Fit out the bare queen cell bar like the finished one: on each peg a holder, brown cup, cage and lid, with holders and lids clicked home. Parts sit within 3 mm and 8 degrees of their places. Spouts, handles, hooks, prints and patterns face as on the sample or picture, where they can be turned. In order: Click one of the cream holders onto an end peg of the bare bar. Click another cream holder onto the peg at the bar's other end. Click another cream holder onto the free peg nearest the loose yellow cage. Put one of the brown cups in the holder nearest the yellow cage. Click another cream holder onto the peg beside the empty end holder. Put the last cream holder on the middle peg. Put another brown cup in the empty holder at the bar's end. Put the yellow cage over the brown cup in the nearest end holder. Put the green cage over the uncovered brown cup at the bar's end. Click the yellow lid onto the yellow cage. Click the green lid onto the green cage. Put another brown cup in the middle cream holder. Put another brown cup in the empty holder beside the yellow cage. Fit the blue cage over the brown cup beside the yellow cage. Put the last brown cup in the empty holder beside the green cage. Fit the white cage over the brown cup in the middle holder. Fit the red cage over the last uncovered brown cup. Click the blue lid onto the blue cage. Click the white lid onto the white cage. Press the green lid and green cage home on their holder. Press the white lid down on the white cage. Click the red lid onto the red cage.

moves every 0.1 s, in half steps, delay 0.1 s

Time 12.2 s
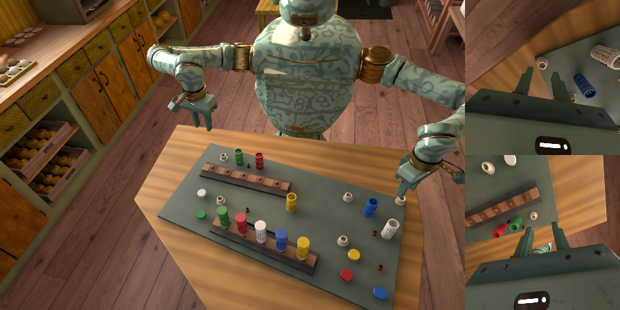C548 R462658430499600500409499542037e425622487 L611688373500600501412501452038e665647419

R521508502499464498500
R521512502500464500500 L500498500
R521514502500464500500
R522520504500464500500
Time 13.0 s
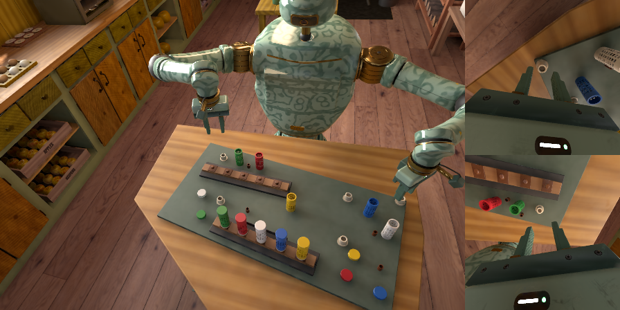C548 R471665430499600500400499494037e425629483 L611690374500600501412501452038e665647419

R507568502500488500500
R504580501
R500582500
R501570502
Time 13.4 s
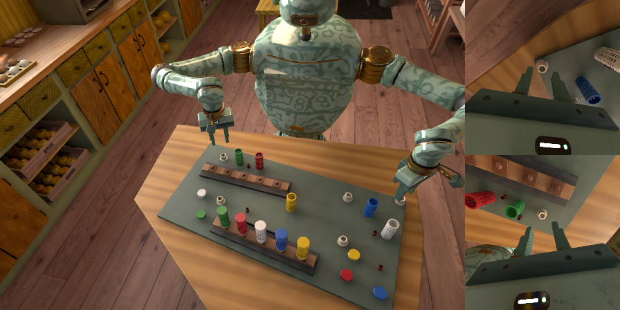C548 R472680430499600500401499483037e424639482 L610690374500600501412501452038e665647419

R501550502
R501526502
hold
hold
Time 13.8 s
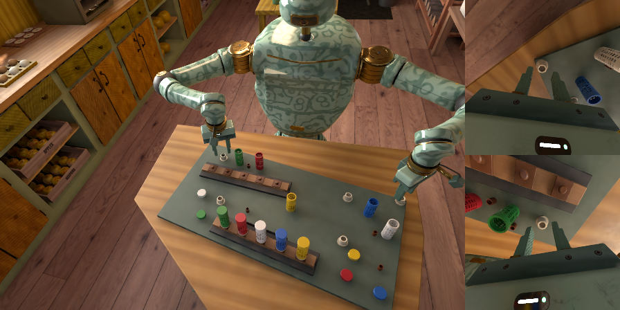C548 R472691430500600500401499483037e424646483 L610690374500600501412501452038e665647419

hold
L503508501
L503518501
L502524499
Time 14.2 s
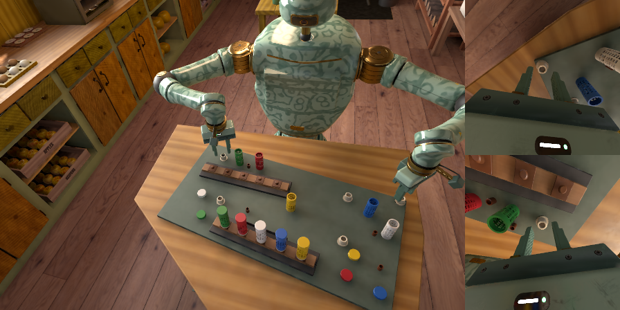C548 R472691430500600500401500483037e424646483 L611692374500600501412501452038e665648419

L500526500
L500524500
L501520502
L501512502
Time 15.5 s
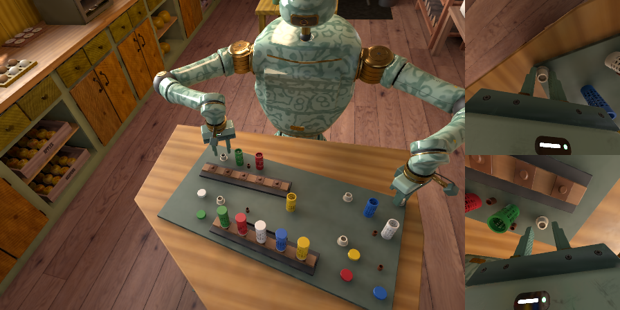C548 R472691430500600500401500483037e424646483 L611699374500600501412501452025e666651420

L488478502
L500510500
hold
L500502500500500500495
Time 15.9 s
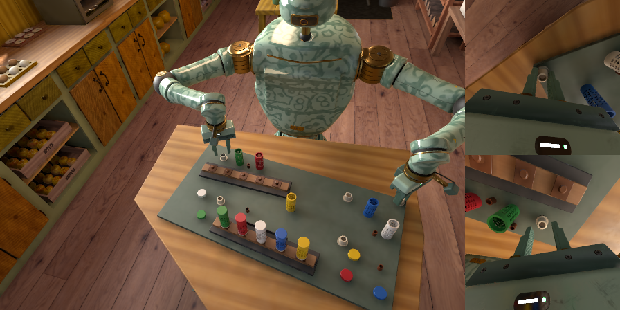C548 R472691430500600500401500483037e424646483 L611698374500600501412500452020e666651420

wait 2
L490480503
L475456506
L451442511
L430444518
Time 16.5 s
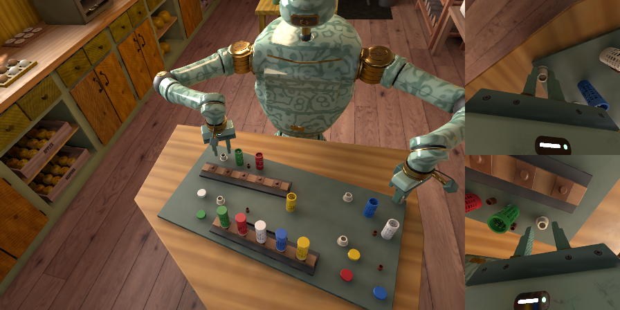C548 R472691430500600500401499483037e424646483 L607693374500600501412500452020e663648417

L410454522
L396462524
L391472526
L393480525
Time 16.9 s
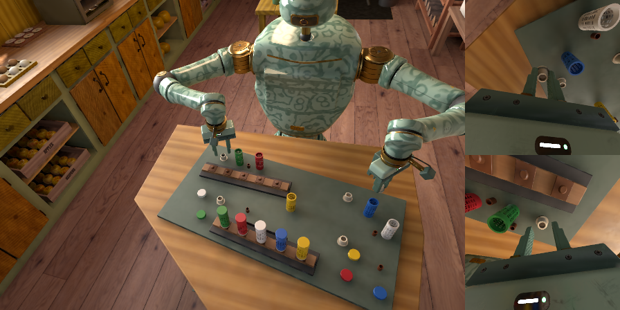C548 R472691430499600500401499483037e424646483 L587684379500600501412501452020e649643407

L394488524
L393492525
L393496525
L393500525
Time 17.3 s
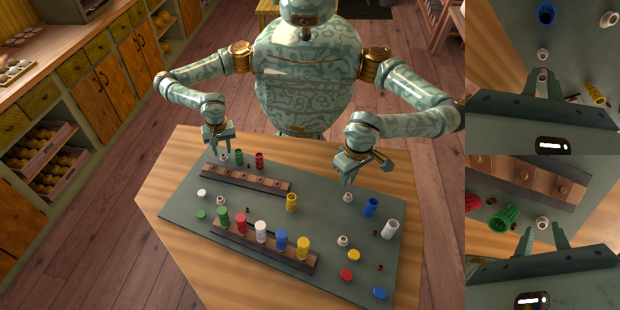C548 R472691430499600500401499483037e424646483 L565681384501600501412501452020e631639400

L393504525
L394508524
L393510525
L394514524e401512504
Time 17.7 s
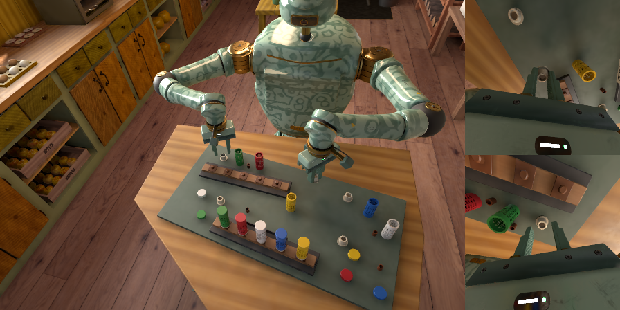C548 R472691430499600500401499483037e424646483 L542683389501600501412501452020e609638398

L405516523e409516510
L420518519e422516512
L443518513
L464518507
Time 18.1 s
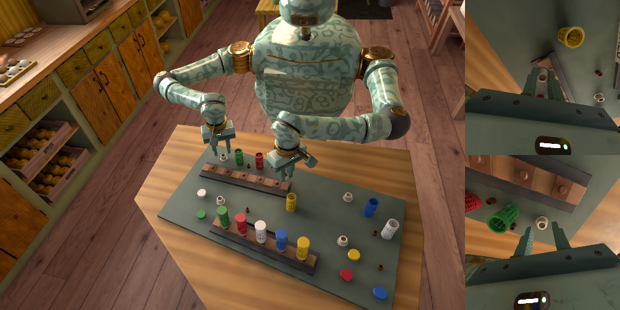C548 R472691430500600500401499483037e424646483 L523686393501600501412501452020e593641400

L484510503
hold
hold
hold
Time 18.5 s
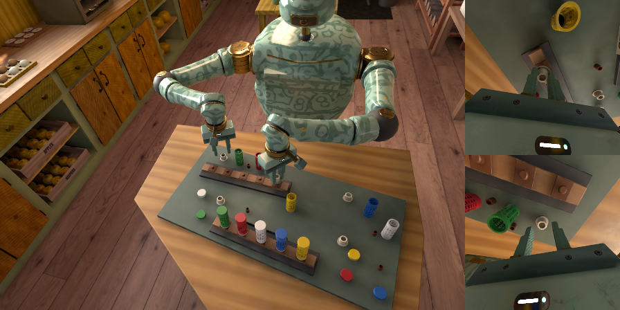C548 R472691430500600500401499483037e424646483 L519688394500600501412500452020e591642401

hold
hold
hold
L502498499
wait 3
R502506499 L501506502
R502516499 L501512502
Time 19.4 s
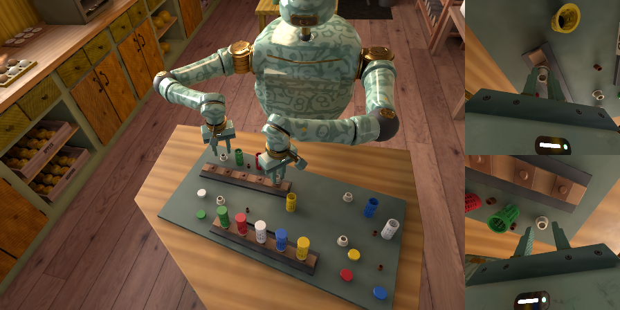C548 R472691430500600500401500483037e424646483 L519688394500600501412500452020e591642401

R502522499 L501514502
R501522502 L501514502
R501518502 L501516502
R500514500 L501526502
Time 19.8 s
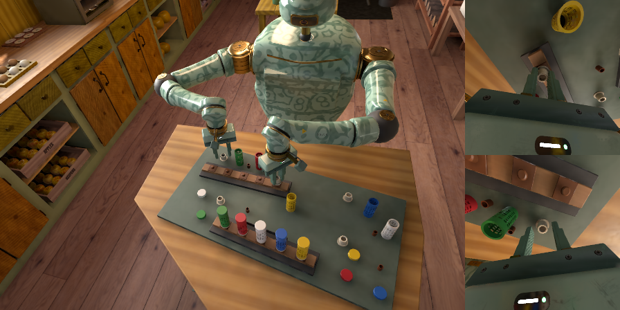C548 R473696430500600500401499483037e424649483 L519690394500600500412500452020e591644401

L500536500
L500546500501500497500
L503548501
hold
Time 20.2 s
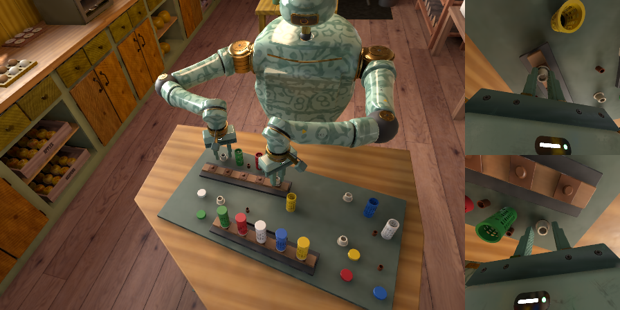C548 R473697430499600499401499483037e424650483 L519692393499600499412499452021e591645401

L503522503
L501510504
L501506504
hold
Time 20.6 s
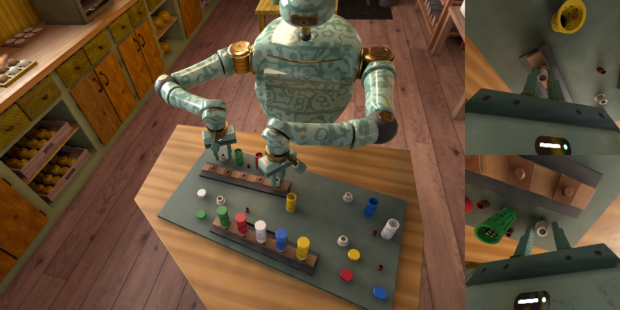C548 R472697430500600500401500483037e424650483 L519692393500600500412500452020e591645401

hold
hold
L501500504
L503496501
hold
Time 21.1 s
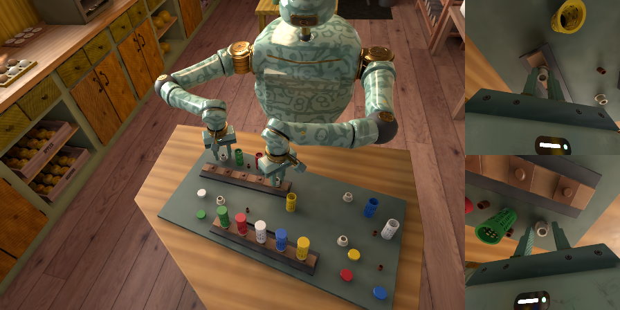C548 R472697430500600500401500483037e424650483 L519692393500600500412500452020e591645401

hold
R503500501500500500479 L501498502
L501500502500500500515
hold
hold
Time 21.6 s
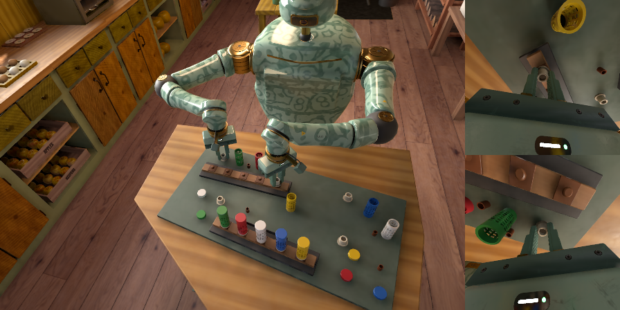C548 R473697430500600500401500483020e424650483 L519692394500600500412500452035e591645401

hold
R501496502500500500495 L503498501
R500482500 L503484501
R500464500 L502468499
R500452500 L510462497
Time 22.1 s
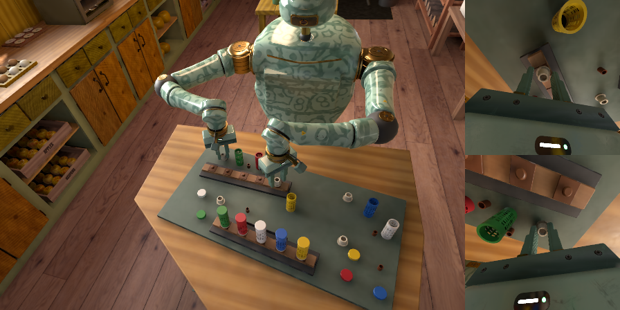C548 R473695430500600500401500483020e424647482 L520690393500600500412500452035e591642401

R497450499 L524466497500500500503
R494452487500496500500 L547474490
R485460471500490500500 L568484483
R473476448501482502500 L585494478
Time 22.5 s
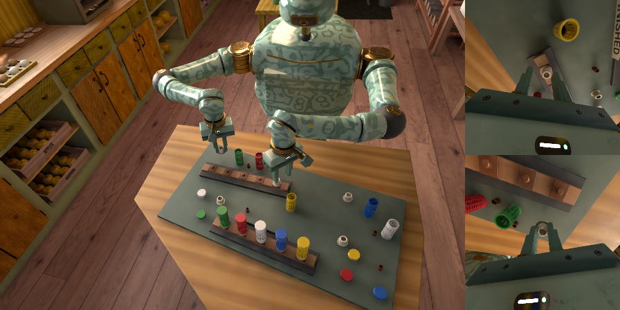C548 R472686429500600499402500482020e424643482 L525684392500600500412500452038e596639400

R464494432500478500500 L597502474
R469512441500482500500 L603510474
R477520461498488501500 L603514474e594522504
R490516480 L601518475e589526510
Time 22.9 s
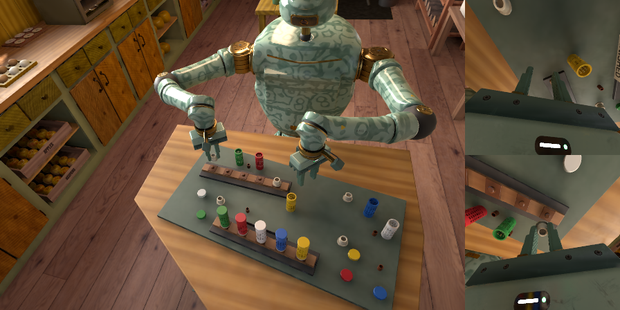C548 R465685416500600501405500469020e427645475 L547685386500600500412500452038e620641398

R496506495498498501500 L601520475e586524515
L592522478
L578520480
L557518487
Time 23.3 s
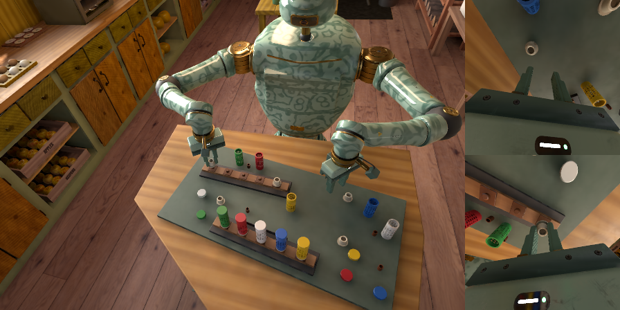C548 R464686414500600500406499467020e427646475 L567689381500600501412500452038e637646402

L536516493
R500500500 L516508497
hold
hold
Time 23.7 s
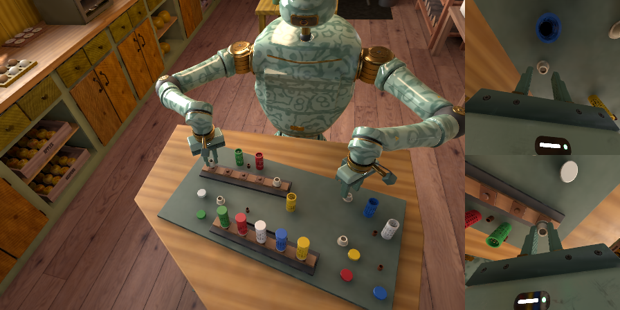C548 R464686414500600500406500467020e427646475 L573692379500600501412500452038e641648404

hold
hold
R501506502 L500508500
R501514502 L500518500
R501516502 L500524500
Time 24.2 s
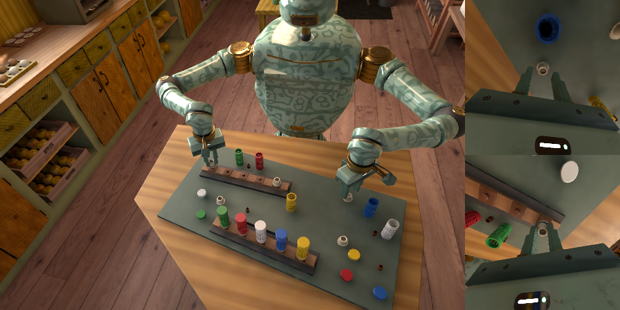C548 R464688414500600500406500467020e427647475 L573694379500600501412501452038e641649404

R500514500 L500524500
R501516502 L501520502
R501520502 L499514503
R501532502
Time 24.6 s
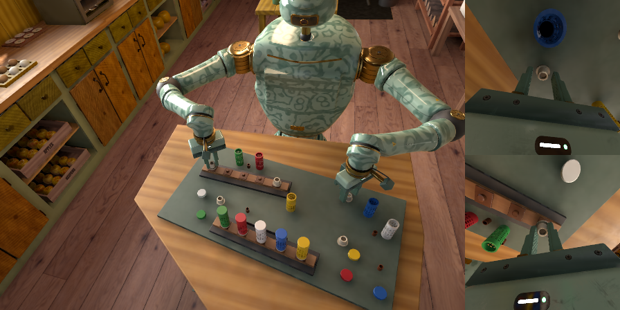C548 R464689414499600499406499467020e427648475 L574698379500600501412500452038e641651404

R501540502
R501540502 L499500498
hold
R501526502
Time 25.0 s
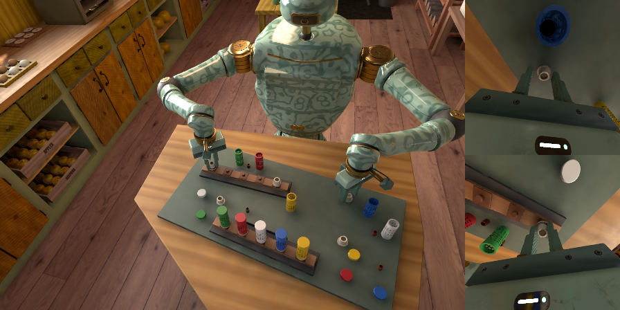C548 R464690414498600498406498467020e428649475 L574698380500600501412500452038e641652404

R501512502
R501510502
hold
hold
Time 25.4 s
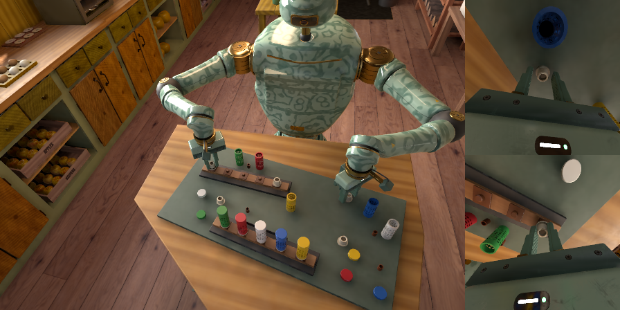C548 R464690414499600499406499467020e427648475 L573698379500600501412500452038e641652404

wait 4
L497500499
hold
hold
hold
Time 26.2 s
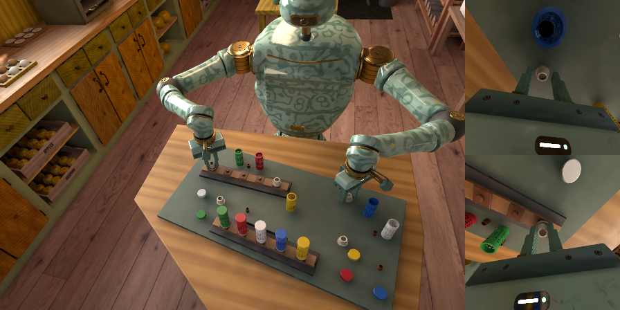C548 R464690414499600499406499467020e427648475 L573698379500600501412500452038e640652404

R503528501
R503546501502502499500
R501550502
hold
R503522501
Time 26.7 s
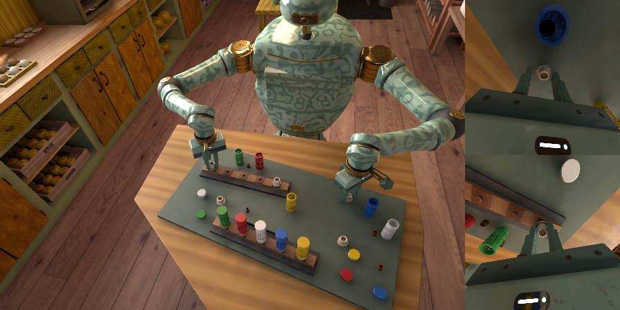C548 R464691414499600498405498468020e427650475 L573698380500600501412500452038e640652404

R503504501
R503500501
hold
hold
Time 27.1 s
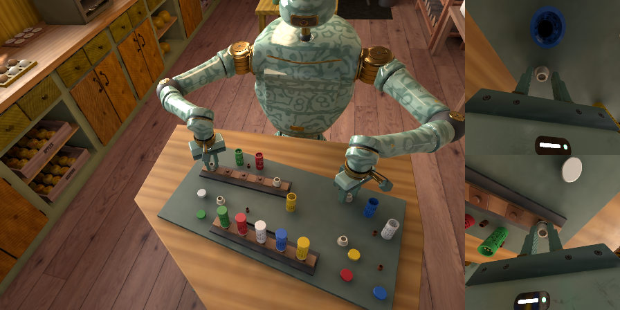C548 R464691414499600500405499468020e427649475 L573698379500600501412500452038e640652404

hold
R503498501
R503496501
hold
R503494501
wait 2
R503498501 L501500502500500500478
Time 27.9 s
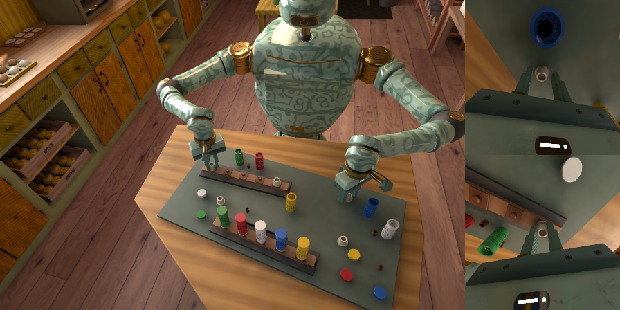C548 R464691414499600500405499468020e428649475 L573698379500600501412501452038e640652404

R501500502500500500515
hold
hold
hold
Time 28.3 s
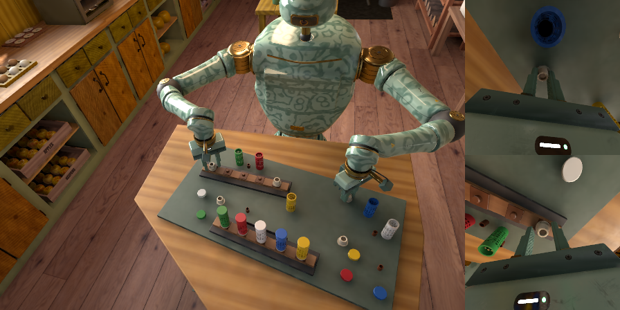C548 R464691414499600500405499468035e428649475 L573698379500600501412501452020e640652404

R500496500 L501496502500500500495
R500478500 L490478503
R501454502 L475456508
R501436502 L450442515
R501428502500500500503 L429440522
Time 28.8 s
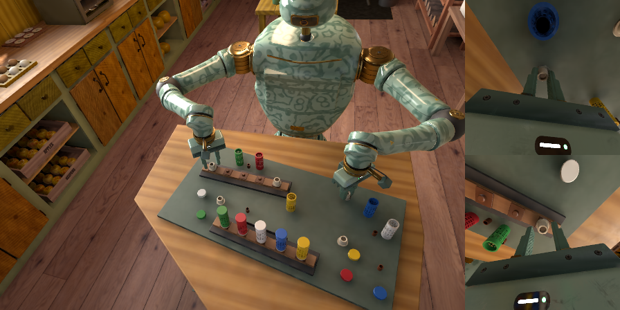C548 R464685414499600500405499468035e428644474 L569692380500600501412501452020e636646402

R500424500 L412450527
R499426498 L401462531
R495436491 L395472533
R490446480 L395478533
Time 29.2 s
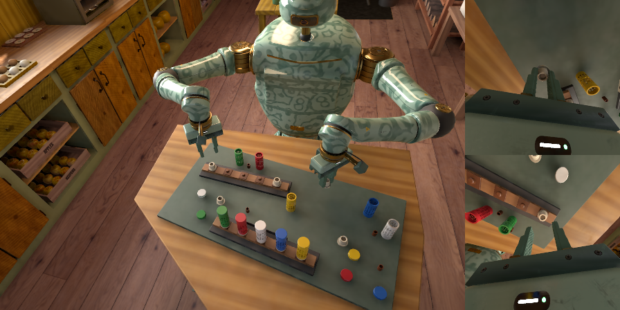C548 R464671414499600500405499468038e428636474 L553683385501600501412501452020e622640399

R479460460 L395486533e400490502
R469472441 L395492533e398498509
R464482432 L394500531
R465490433e532488461 L396508530
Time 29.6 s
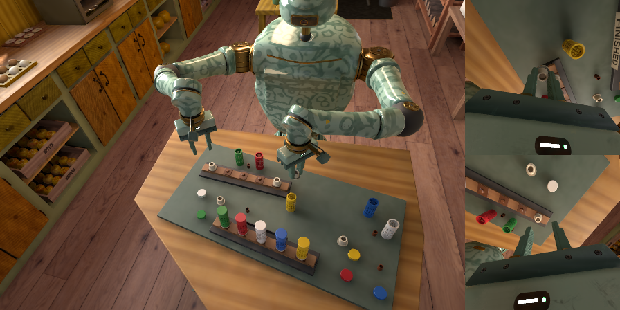C548 R458662404500600501405500468038e434630466 L527680392501600501412501452020e595636400

R474496451 L408516528
R484496469 L420524525
R493500485 L443528518
L466528511
